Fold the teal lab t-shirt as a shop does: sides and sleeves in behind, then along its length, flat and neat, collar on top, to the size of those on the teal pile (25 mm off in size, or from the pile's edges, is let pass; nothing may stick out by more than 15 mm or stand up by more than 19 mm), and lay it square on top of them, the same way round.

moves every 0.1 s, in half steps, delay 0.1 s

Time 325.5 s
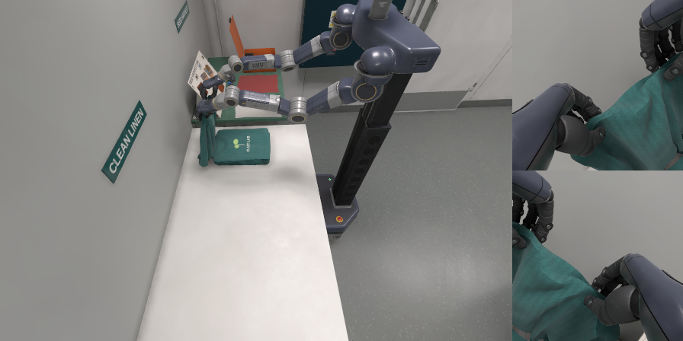C551 R431680521470594484408467480001t523542623i522561626m504556625r488551620l472554610e540655567 L430680486470594515592533478003t514457622i521440626m505439625r487442620l472443609e544661466

R536524498 L538524497
R538528497499500496500 L536528498499500496500
R539528498501500494500 L536530498499500496500t505477488
R539530498501500494500 L538530497500500497500
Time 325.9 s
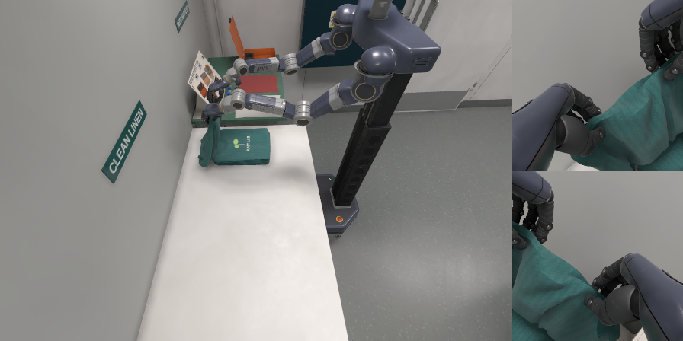C551 R438685521473595484407470481001t523542623i522561626m504556625r488551620l472554610e544660569 L437685486473595515593530478003t514457622i521440626m505439625r487442620l472443609e549666466

R539532498 L540532497500500497500
R540534497 L542534499500500497500
R542536499500498497500m501493497 L542534499500500497500
R542536499 L542536499
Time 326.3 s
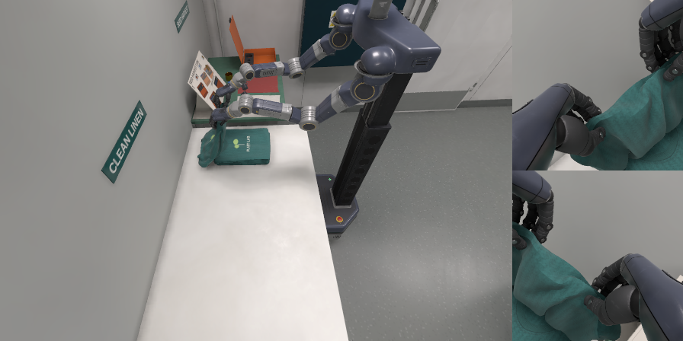C551 R446693521475595484406472481001t523542623i522561626m504556625r488551620l472554610e551666570 L446693486475596516593528478003t514457622i521440626m505439625r487442620l472443609e556672464

R542536499 L542538499
R542536499e535524503 L542538499500500497500
R543536500 L543536497
R544536499 L544536499500500500500
